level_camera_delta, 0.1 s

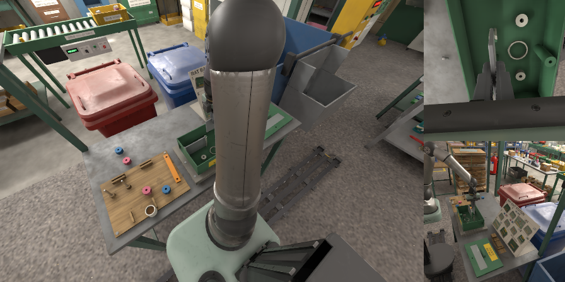R 8 532 513, 0 100 0, 58 0 -81, 4. Base. Camera 722, 0 80 59, 100 0 0

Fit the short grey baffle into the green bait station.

R500500499500500500496 B501459500
